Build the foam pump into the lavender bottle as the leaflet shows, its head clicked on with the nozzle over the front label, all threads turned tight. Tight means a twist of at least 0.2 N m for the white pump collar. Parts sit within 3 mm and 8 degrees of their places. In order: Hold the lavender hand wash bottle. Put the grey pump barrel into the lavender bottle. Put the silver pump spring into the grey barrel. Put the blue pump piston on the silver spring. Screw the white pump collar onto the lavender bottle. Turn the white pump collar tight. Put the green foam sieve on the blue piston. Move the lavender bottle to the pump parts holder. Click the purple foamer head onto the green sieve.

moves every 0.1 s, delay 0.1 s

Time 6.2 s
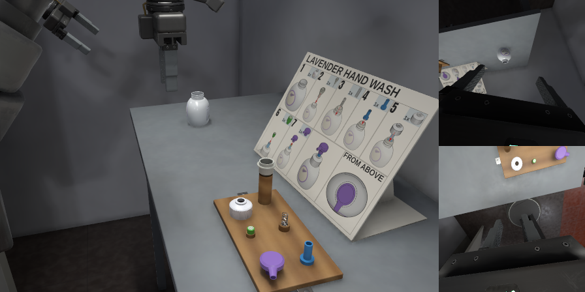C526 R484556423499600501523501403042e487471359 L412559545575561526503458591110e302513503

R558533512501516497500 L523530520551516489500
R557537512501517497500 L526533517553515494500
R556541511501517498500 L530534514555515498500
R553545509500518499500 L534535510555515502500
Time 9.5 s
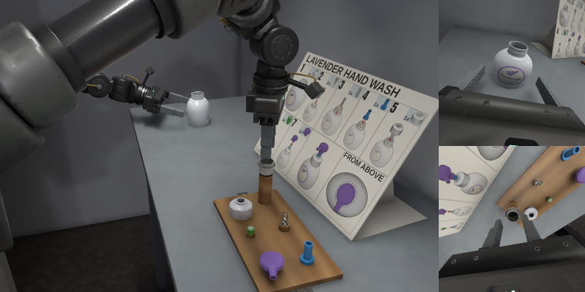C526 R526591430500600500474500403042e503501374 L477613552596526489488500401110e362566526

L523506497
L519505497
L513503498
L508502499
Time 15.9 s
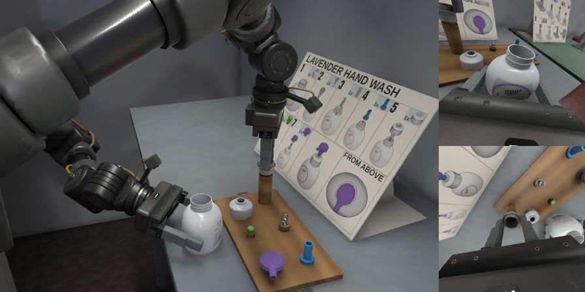C526 R526598429500600500474500403036e505504373 L497616399592526471470500405091e408611479

hold
R500501500500500500494
hold
R500501500500500500494
hold
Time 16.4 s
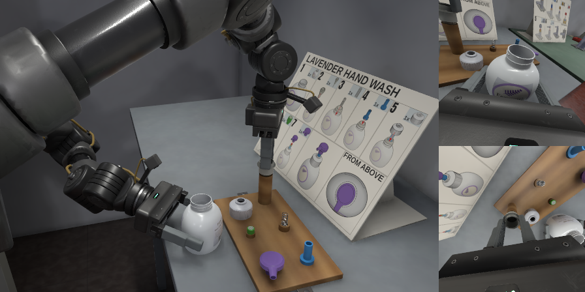C526 R526598429500600500474500403030e505504373 L497616399592526471470500405091e408611479

R500498499
R500493499
R500481500
R500467500
R497455497
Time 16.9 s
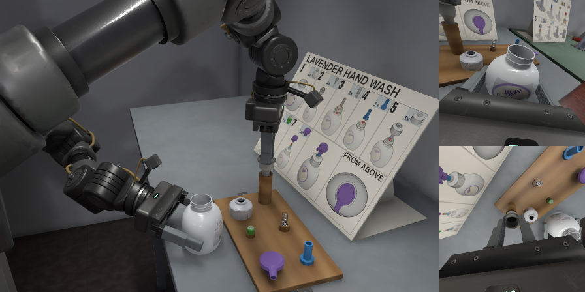C526 R526591429500600500474500403030e503500372 L497616399592526471470500405091e408611479

R491449492
R478456480
R461472465
R450487454
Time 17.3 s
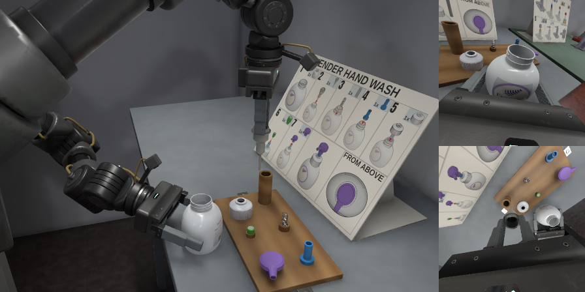C526 R518575423500600500474500403030e501487363 L497616399592526471470500405091e408611479

R446495451
R451498455
R458500463e502489470
R468502472
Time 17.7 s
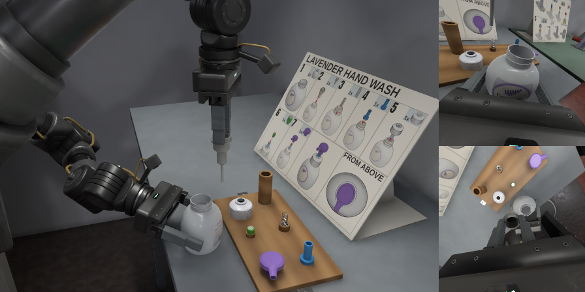C526 R500574407501600501474501403030e503482349 L497616399592526471470500405091e407611479

R478502481
R488502490
hold
hold
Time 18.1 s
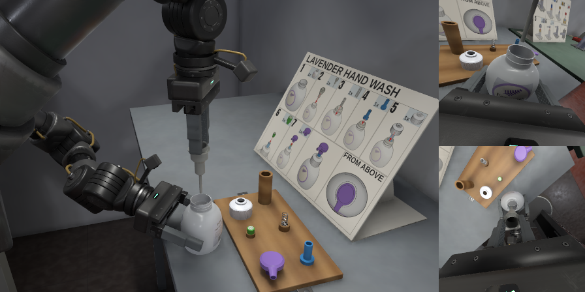C526 R492574400500600500474500403030e503480343 L497616399592526471470500405091e408611479

hold
hold
R500503500
R500507500
R500516500
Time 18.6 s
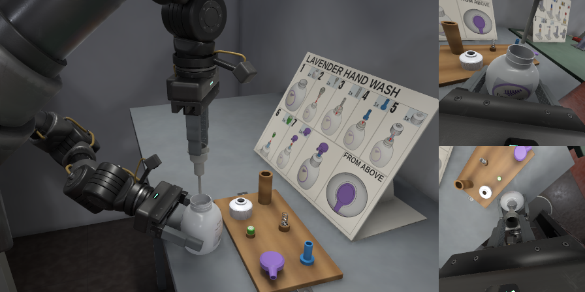C526 R492575400500600500474500403030e503480343 L497616399592526471470500405091e408611479

R500524500
R501534500
R501538500
R500537500
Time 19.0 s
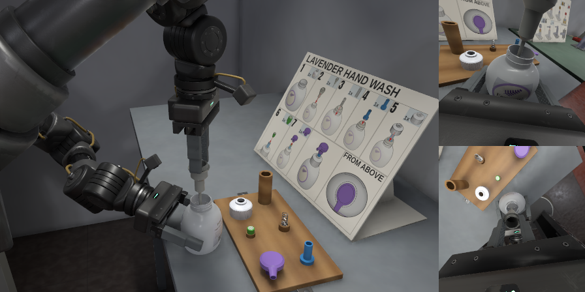C526 R492585400500600500474500403030e507486346 L497616399592526471470500405091e408611479

R500531500
R500523500e505513509
R500518500
R500513500
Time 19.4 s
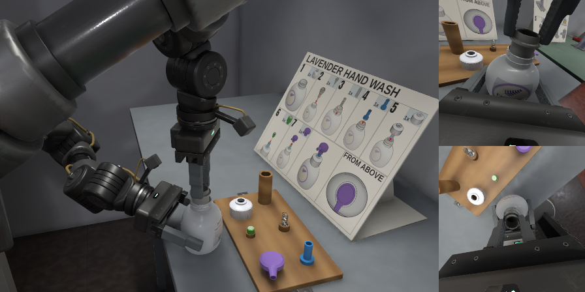C526 R492596400500600500474500403030e511494350 L497616399592526471470500405091e407611479

R500508501
R500504500
hold
hold
R500501500500500500512
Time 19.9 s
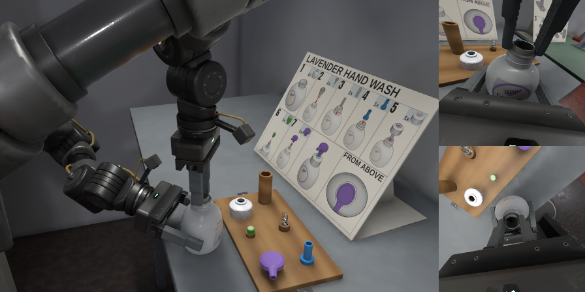C526 R492599400500600500474500403030e511496352 L497616399592526471470500405091e407611479

hold
hold
hold
hold
hold
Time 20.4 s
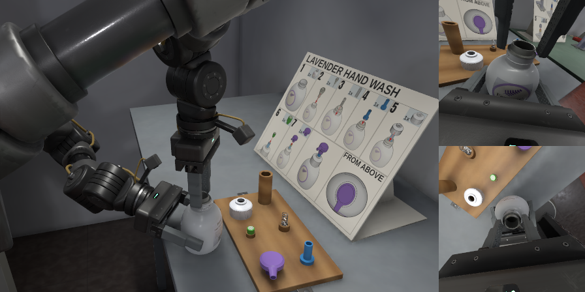C526 R492599400500600500474500403042e512496352 L497616399592526471470500405091e407611479

R500494500
R502487501
R511481502
R525480503
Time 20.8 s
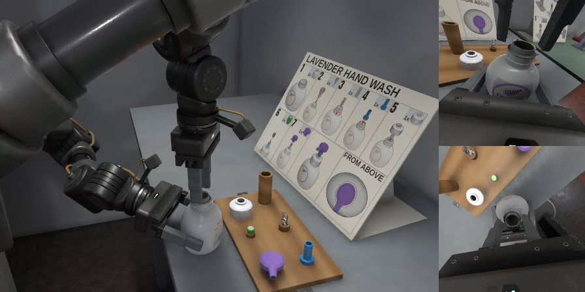C526 R494595401500600500474500403042e511494350 L497616399592526471470500405091e408611479

R546487506
R564498509
R572512510e508516503
R570521510e508521511
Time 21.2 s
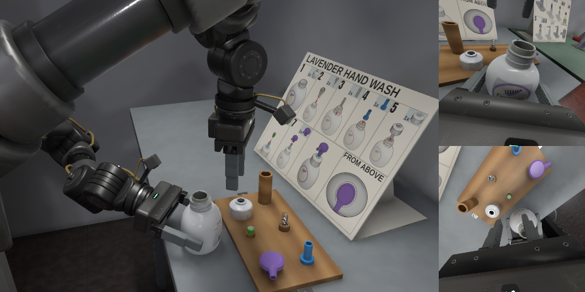C526 R515593403499600500474500403042e513496347 L497616399592526471470500405091e407611479

R557527508e507524514
R542528506 L500501500
R523525503
R509519502
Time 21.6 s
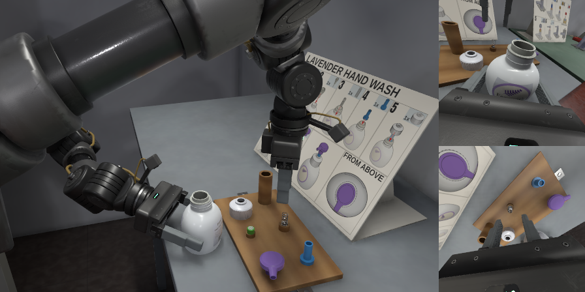C526 R532602405499600500474500403042e515503352 L497616399592526471470500405091e408612479

R501510501
R499504500
hold
hold
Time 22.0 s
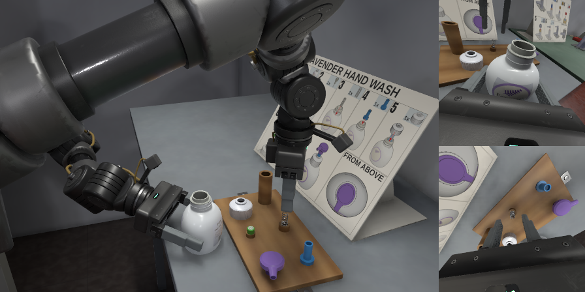C526 R533606405500600500474500403042e516506353 L497616399592526471470500405091e408612479

R499504500500500500481
R498508500
R498514500
R499517500
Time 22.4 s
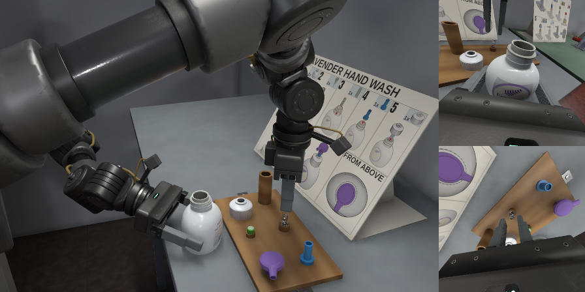C526 R533608405500600500474500403023e516507353 L497616399592526471470500405091e408612479

R499517500
R500512500
R500506500
R500502500
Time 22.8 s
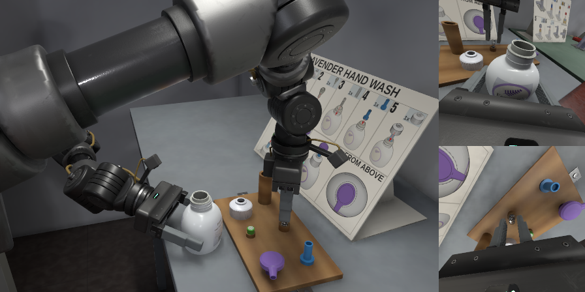C526 R533614405500600500474500403023e517511354 L497616399592526471470500405091e408612479

hold
hold
R500500500500500500496
hold
R500500500500500500496
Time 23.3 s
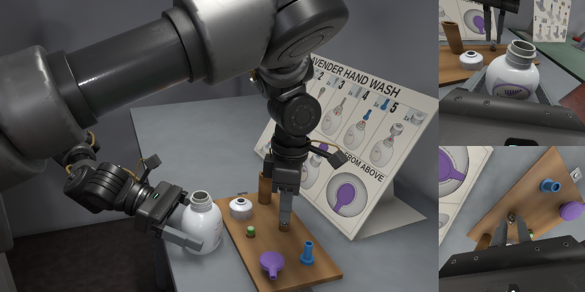C526 R533614406500600500474500403019e517511354 L497616399592526471470500405091e408612479

R500500500500500500496
R500500500500500500496
R500500500500500500496
R500500500500500500497
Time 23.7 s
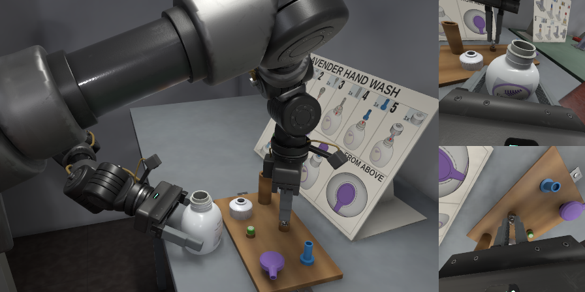C526 R532614406500600500474500403012e517511354 L497616399592526471470500405091e408612479

R500500500500500500497
R500498500
R500494500500500500497
R500483500
R500470500
R496459499
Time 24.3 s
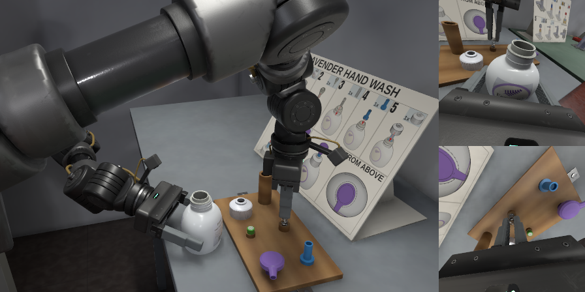C526 R532610405500600500474500403011e516507353 L497616399592526471470500405091e408612479

R487451498
R471454496
R453463493
R441475491
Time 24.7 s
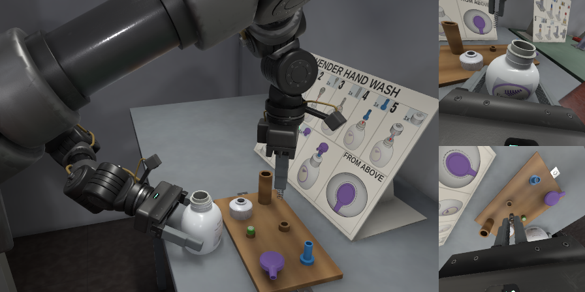C526 R527594405500600500474500403011e513498349 L497616399592526471470500405091e408612479

R437485490e491480492
R441493491e492485498
R448499493e493490503
R461501495
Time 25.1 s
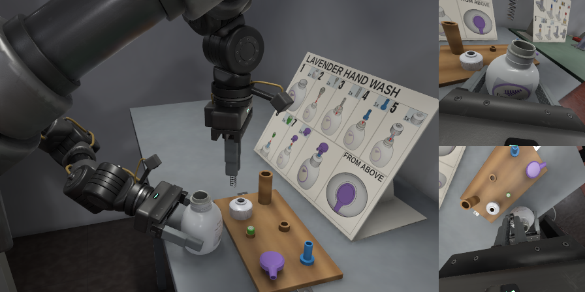C526 R502586401501600500474500403011e509488346 L497616399592526471470500405091e408611479

R475502497
R487501498
R495501499
hold
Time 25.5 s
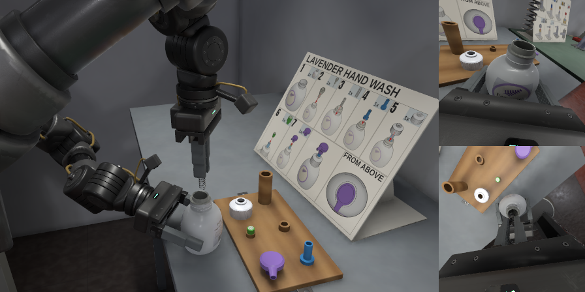C526 R493587400501600500474500403011e508488347 L497616399592526471470500405091e408611479

hold
R500503500
R500505500
R500508500
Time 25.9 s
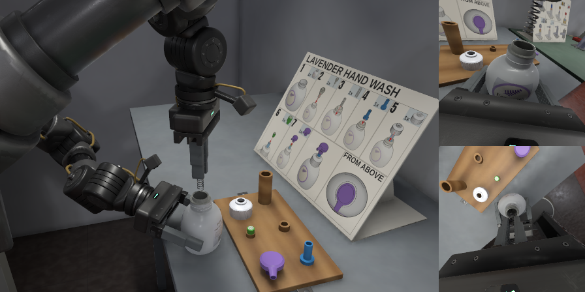C526 R492588400500600500474500403011e508488347 L497616399592526471470500405091e408611479

R500509501
R500513501
R501515500
R500517500
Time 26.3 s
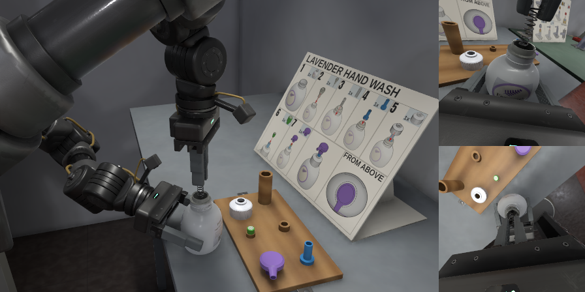C526 R492592400500600500474500403011e510492349 L497616399592526471470500405091e408611479

R500515500
R500512500
R500508500
hold
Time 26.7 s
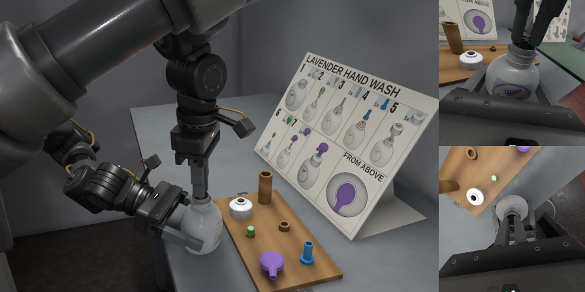C526 R492597400500600500474500403011e511495351 L497616399592526471470500405091e408612479

hold
hold
R501500500500500500512
hold
hold
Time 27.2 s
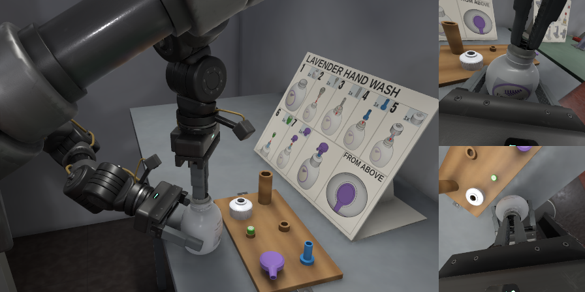C526 R492597400500600500474500403015e511495351 L497616399592526471470500405091e408611479

R500500500
hold
hold
R500495500500501500503
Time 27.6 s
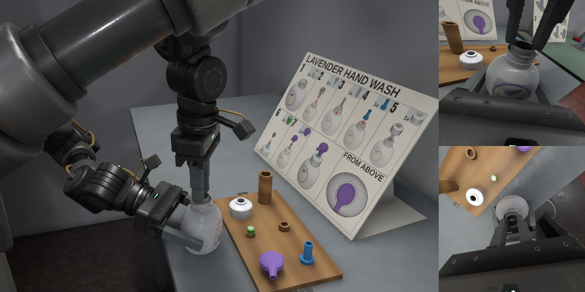C526 R493597400500600500474500403023e511495351 L497616399592526471470500405091e408612479

R502490499
R510485496500503500500
R522485492500506500500
R540490485500510500500e506496471
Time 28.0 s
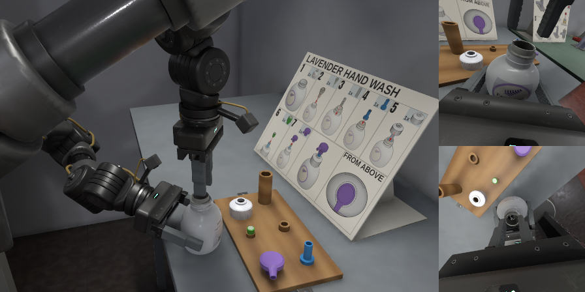C526 R495593399500600500471500404026e511493349 L497616399592526471470500405091e408611479

R555498479500513500500e510503466
R563506475500514500500
R565512475500515500500e518524469
R564516476500515500500e518529473
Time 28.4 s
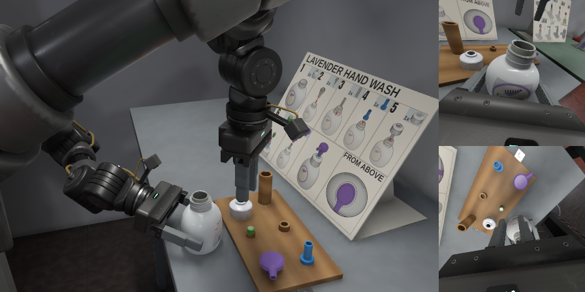C526 R518593390500600500453500412026e516497334 L496616399592526471470500405091e407611479

R561519476500514500500e517533477
R548522481500512499500e513530486
R532523487500510499500
R516520495500507499500
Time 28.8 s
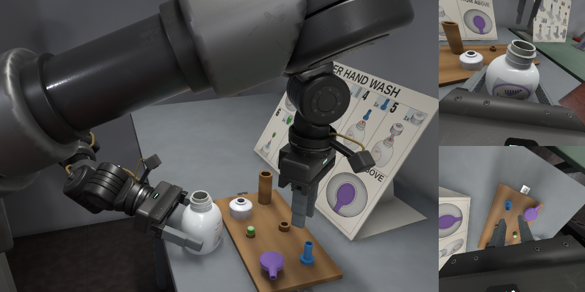C526 R538601382499600500439500421026e521508327 L497616399592526471470500405091e407612479

R506516498500505499500
R501509500
hold
hold
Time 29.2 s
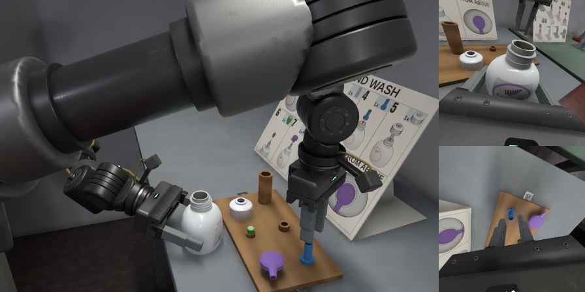C526 R539606381500600500435500424026e522511327 L497616399592526471470500405091e408611479

hold
R500502503
R499505505
R499515505
R500523502
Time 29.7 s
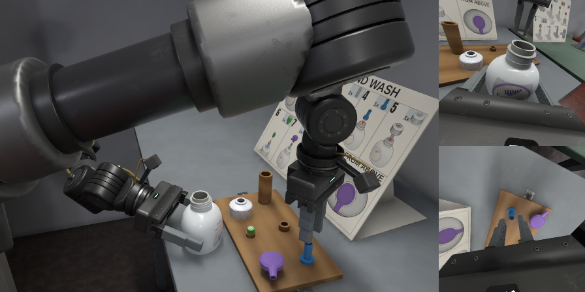C526 R539608383500600501436501424026e523513329 L497616399592526471470500405091e408611479

R500523500
R500517500
R500509500
hold
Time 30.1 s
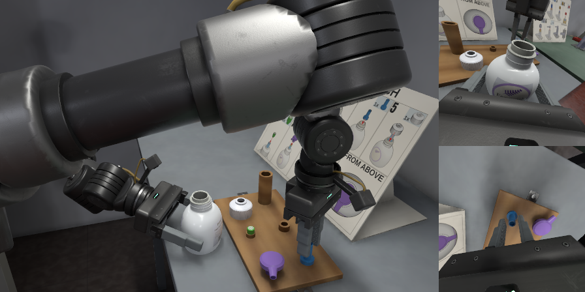C526 R539615383500600500435500424026e524517330 L497616399592526471470500405091e408612479

hold
hold
R500500500500500500494
hold
R500500500500500500494
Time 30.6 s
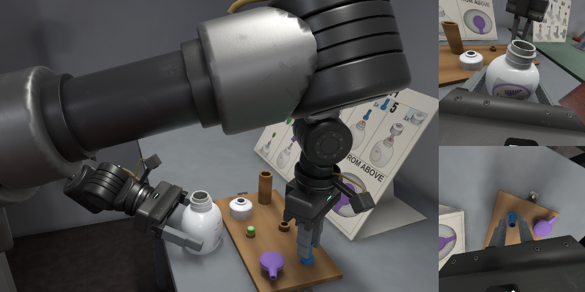C526 R539615383500600500435501424020e524517330 L497616399592526471470500405091e408611479

R500500500500500500494
hold
R500500500500500500495
hold
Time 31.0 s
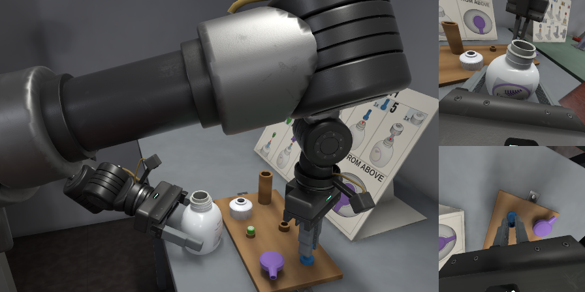C526 R539615383500600500436501424014e524517330 L497616399592526471470500405091e408611479

R500500500500500500495
R500497500
R500492500
R498482501
R495471502
